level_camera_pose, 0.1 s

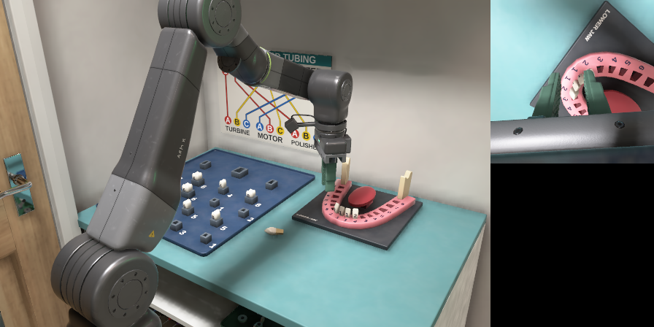R 176 467 951, 0 100 -1, -7 1 100, 26. Base. Camera 595, -1 40 92, 100 4 0
R544617488500600499493501600026 B500500500

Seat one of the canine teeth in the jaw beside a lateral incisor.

R531615485500600500493500600055
